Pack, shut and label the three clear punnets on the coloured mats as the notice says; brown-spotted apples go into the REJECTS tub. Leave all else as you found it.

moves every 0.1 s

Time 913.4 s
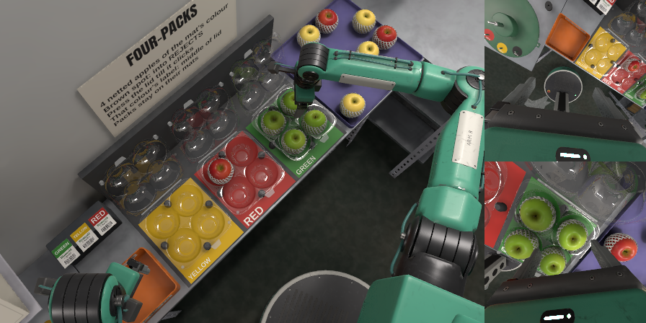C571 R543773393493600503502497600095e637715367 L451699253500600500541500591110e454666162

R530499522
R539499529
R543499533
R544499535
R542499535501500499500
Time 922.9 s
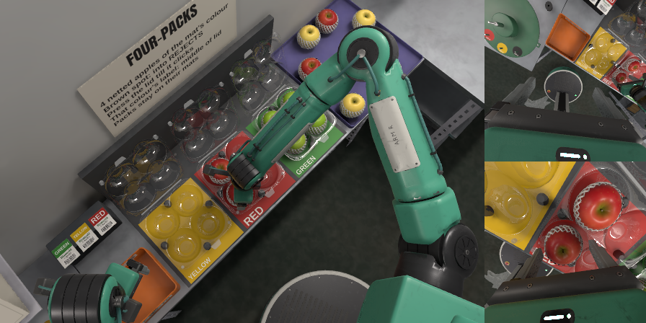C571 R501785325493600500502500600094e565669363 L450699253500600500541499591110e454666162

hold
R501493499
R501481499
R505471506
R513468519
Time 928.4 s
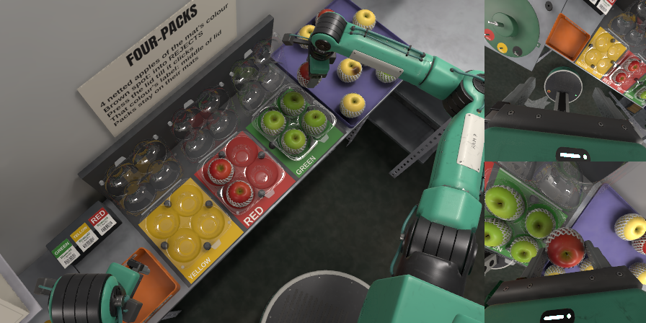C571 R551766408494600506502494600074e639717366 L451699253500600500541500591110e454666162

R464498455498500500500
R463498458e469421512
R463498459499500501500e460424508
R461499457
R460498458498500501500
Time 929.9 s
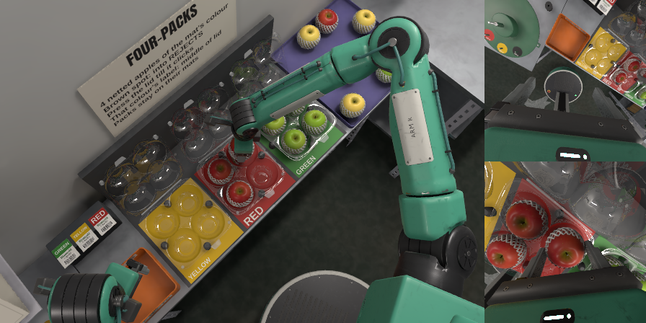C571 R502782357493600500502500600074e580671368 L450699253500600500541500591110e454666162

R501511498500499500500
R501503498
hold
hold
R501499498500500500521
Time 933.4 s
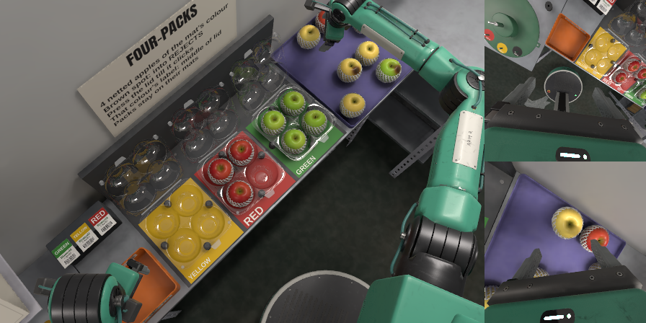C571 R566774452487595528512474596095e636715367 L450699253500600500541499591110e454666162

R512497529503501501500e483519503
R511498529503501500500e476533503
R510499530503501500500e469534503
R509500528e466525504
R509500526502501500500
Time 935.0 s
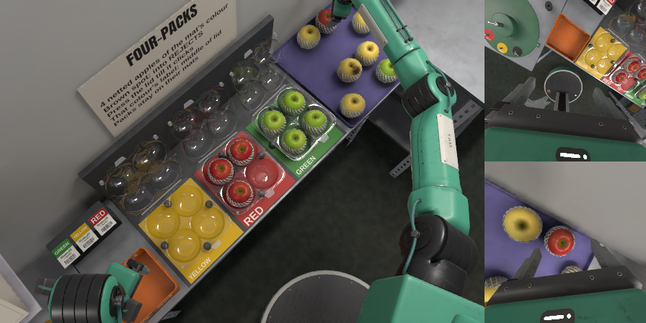C571 R572774473486593534514468594095e619727370 L450699253500600500541499591110e454666162

R501508498500500500496
R501518498
R501524498500500500496
R501523499
R501520498501500500496
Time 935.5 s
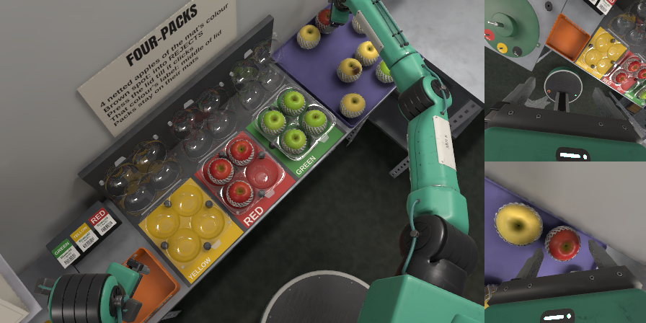C571 R573783474486593533514469594086e617731369 L450699253500600500541499591110e454666162

R500515498
R501508498500500500497
hold
hold
R501498498500500500496
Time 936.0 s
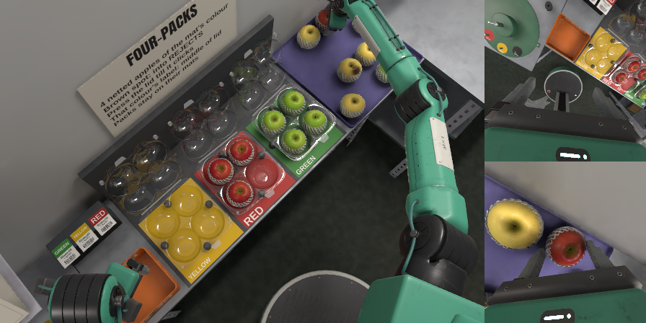C571 R572788474486593534514468594079e616733369 L450699253500600500541499591110e454666162

hold
R501498498500500500496
hold
R500496498
R500484498
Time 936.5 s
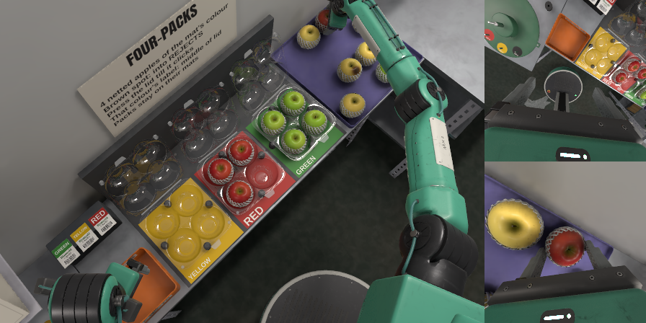C571 R572788474486593533514469594075e616733369 L450699253500600500541499591110e454666162

R500469497
R500455490
R497450482
R495460473e529475499
R491474464498499500500
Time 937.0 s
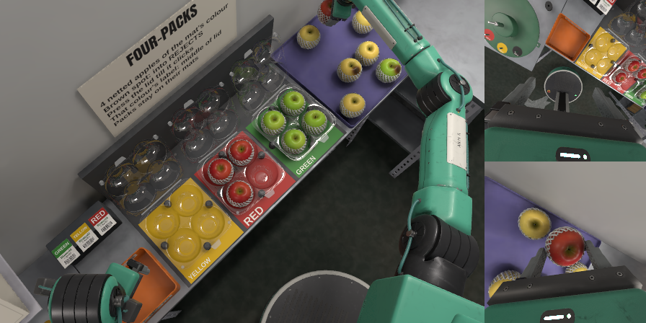C571 R571768466486593533514468594075e626723369 L450699253500600500541499591110e454666161

R488486458496499500500e524486495
R487494456496498500500e517509492
R488499455496499500500e513520491
R487500451496499499500e511523490
R486500445496499499500e511523489
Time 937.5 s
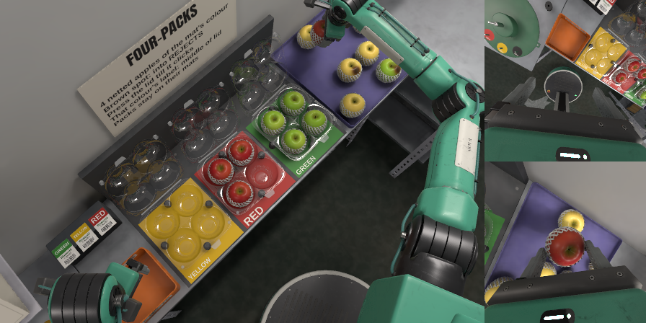C571 R564765443487595527511474596075e636726365 L450699253500600500541500591110e454666162

R485500442496499499500e509521490
R484500442496499499500e510511492
R483500442496498500500e507505495
R481500442495498500500e504505496
R480500444495499499500
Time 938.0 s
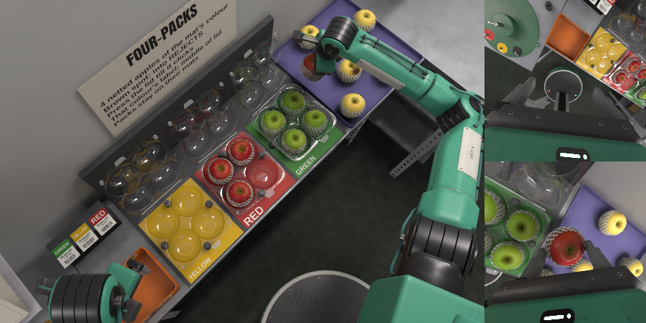C571 R555766414488597520509481598075e641733360 L450699253500600500541499591110e454666162

R478499445496499499500
R477499446496499499500
R476499446496499499500
R475499448496499500500
R474499448495499500500e485487511
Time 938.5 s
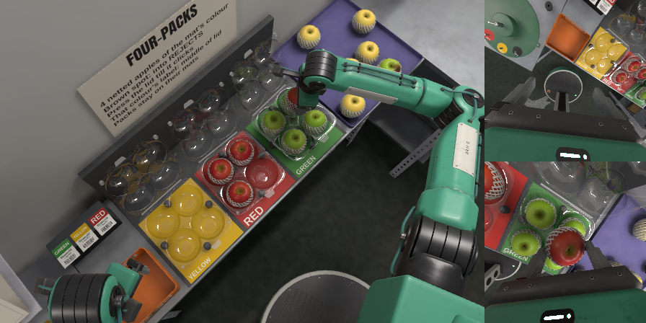C571 R542766387490599513506487599075e638731362 L450699253500600500541500591110e454666162

R474499448495499499500e481489512
R473499448496499499500e474494512
R473499449496499500500e469511508
R472499448495499500500e462526504
R471500447495499500500e459523504
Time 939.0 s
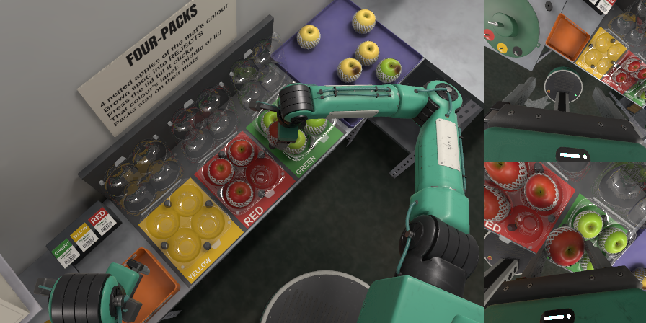C571 R528766360492600505504495600075e624732367 L450699253500600500541500591110e454666162

R472501448496498499500e458513505
R475510452496499499500e461517501
R479522460497499500500e468525495
R486531474e482524492
R495533488
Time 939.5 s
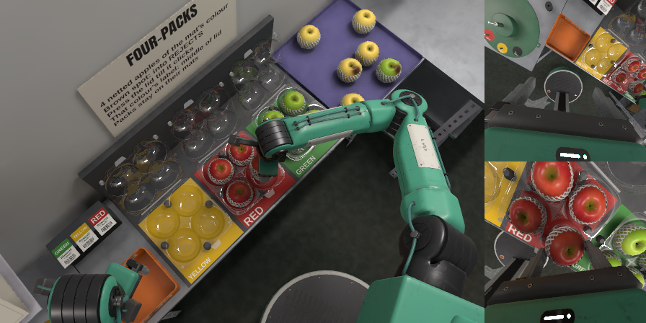C571 R517776341493600500502500600075e608742367 L450699253500600500541499591110e454666162

R501529497500500500500
R502523499
R500513499
hold
hold
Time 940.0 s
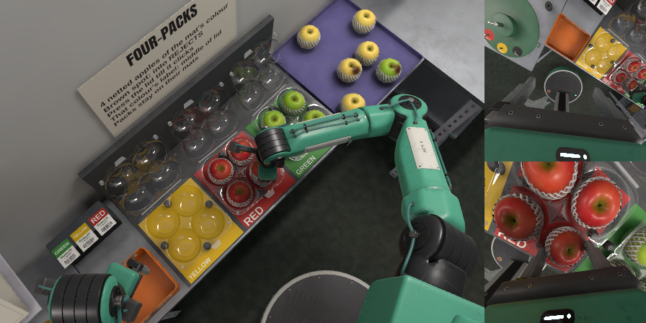C571 R517785341493600500502500600075e610745365 L450699253500600500541499591110e454666162

R501498499
hold
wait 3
R500498500
hold
R501498499
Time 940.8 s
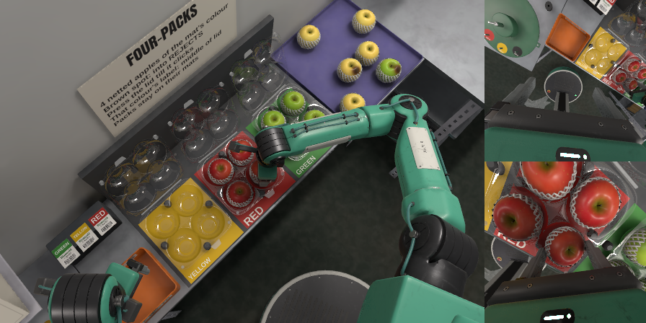C571 R517785341493600500502500600075e610745365 L450699253500600500541499591110e454666162

hold
R501499499500500500519
hold
hold
hold
R501495499
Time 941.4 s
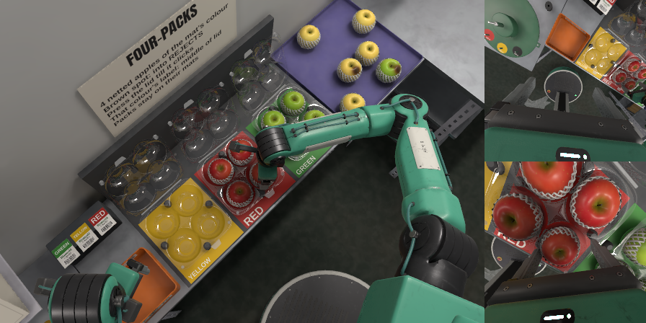C571 R517785341493600500502500600094e610745365 L450699253500600500541499591110e454666162

R501482499
R505471502
R518469512
R531475522501500500500
R541486529
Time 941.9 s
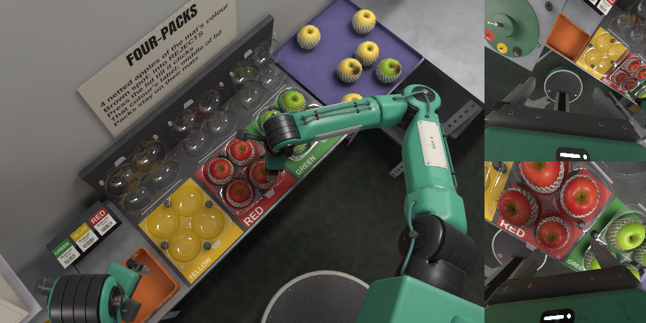C571 R524774346493600501502499600094e617735368 L450700253501600500541499591110e454666162

R545495532501500500500
R543499531
R539499529501500500500e529405494
R541498530502500499500e520406487
R544497533e517418480
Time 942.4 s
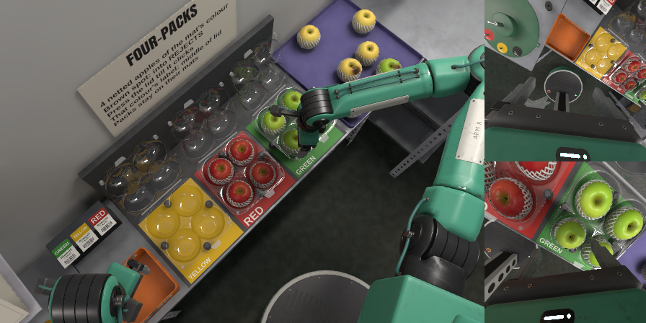C571 R545773362494600503502498600094e637689366 L450699253501600500541499591110e454666162

R547498534502500500500e515435477
R548499534
R547499533501501500500
R546499532
R546499532502500499500
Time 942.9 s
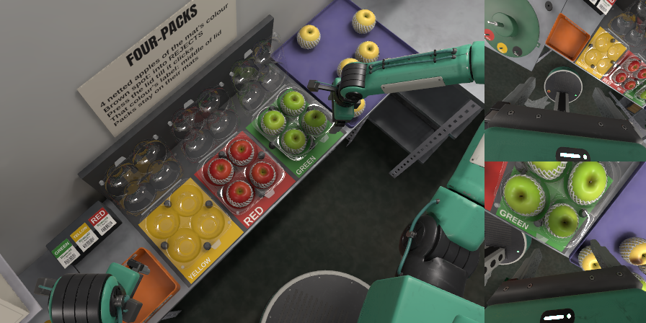C571 R569774381493600504502496600094e645663354 L450699253500600500541499591110e454666162

R544499531
R537499525
R528499519
R516499510
R506499503
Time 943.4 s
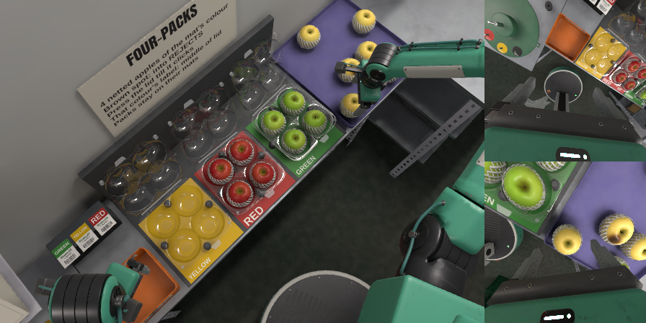C571 R585774393493600506502494600094e649659349 L451699253500600500541499591110e454666162

hold
hold
R501499498501500500500
hold
R502502499500500500496
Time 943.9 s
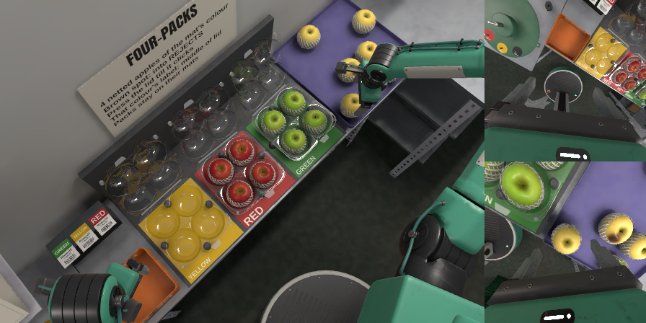C571 R585774393494600507502494600094e649659349 L450699253500600500541499591110e454666162

R504510501
R505519502500500500496
R504523502500500500496
R501523500
R500520499501500500496
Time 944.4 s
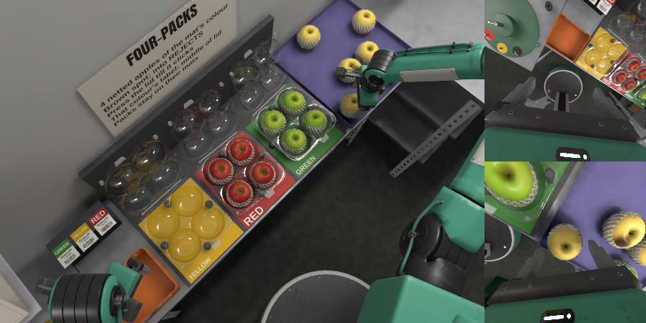C571 R587784394494600506502494600086e648664353 L450699253500600500541499591110e454666162

R501515498
R501506499
hold
R500498499500500500496
hold
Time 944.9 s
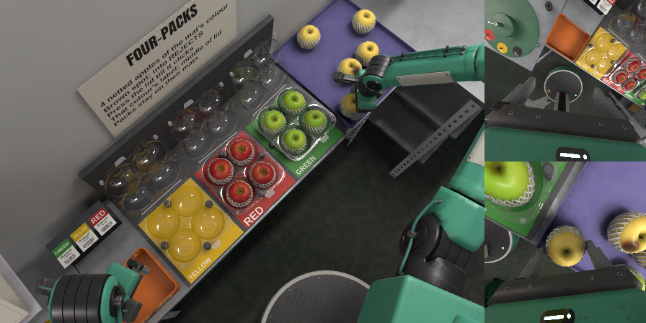C571 R587788394494600506502494600078e647666355 L450699253500600500541499591110e454666162

R500499499500500500496
hold
R501499499500500500496
hold
R501498499
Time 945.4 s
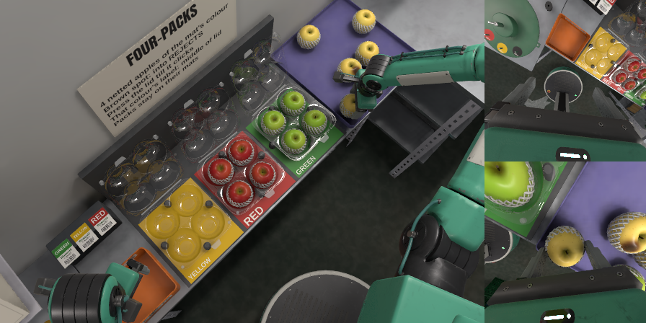C571 R587788394494600506502494600073e647667355 L450699253500600500541499591110e454666162

R501488498
R500473498
R494458495
R487451490
R475457483
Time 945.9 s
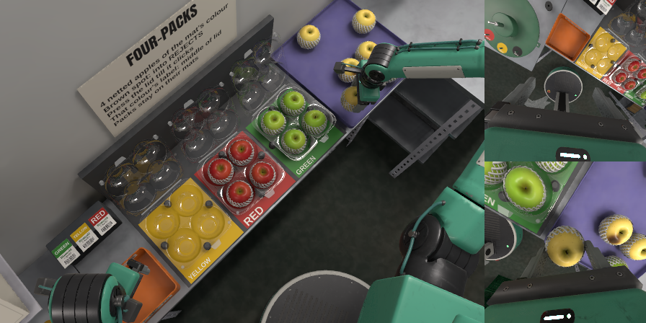C571 R583771392494600507502493600073e649659349 L450699253500600500541499591110e454666162

R463471476e492494502
R455486471499500501500e485505512
R451495470
R452499469
R451499468
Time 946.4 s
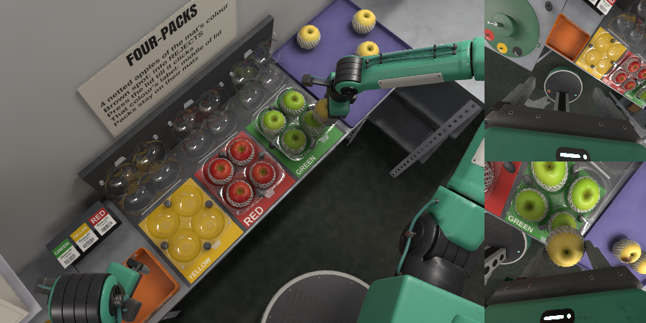C571 R559766377494600506502495600073e643662355 L450700253500600500541500591110e454666162

R450499467499500501500
R451500468
R461500474
R474500482499499500500
R482499487
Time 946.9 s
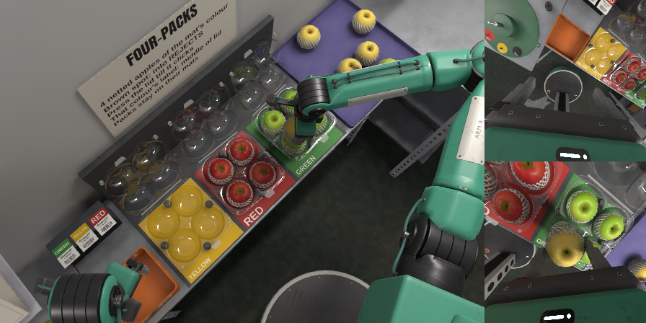C571 R540766364494600504501496600073e635689367 L450699253500600500541499591110e454666162

R485499488e492599505
R486499488e485595499
R481498485e474575498
R472499479500500500500e460561499
R462499474e448550500
